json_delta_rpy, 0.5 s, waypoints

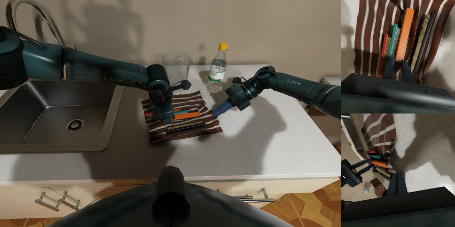R 531 -178 936, -21 74 -64, 19 -61 -77, 2. L 501 11 946, 21 -13 -97, -96 -23 -18, 19. Base. Head 0 48. Camera 108 0 1402, 67 0 -74, 0 -100 0

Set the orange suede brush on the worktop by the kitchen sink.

{"right": {"position": {"x": -0.2, "y": -2.9, "z": -0.2}, "rotation": {"roll": -0.4, "pitch": 0.1, "yaw": -0.2}, "grip": 0.03}, "left": {"position": {"x": 0.0, "y": 0.0, "z": -6.0}, "rotation": {"roll": 0.6, "pitch": 0.5, "yaw": 0.7}, "grip": 0.12}, "base": {"forward": -0.2, "left": -0.2, "turn_left": 0.0}, "head": {"pan": 0.0, "tilt": -0.1}}
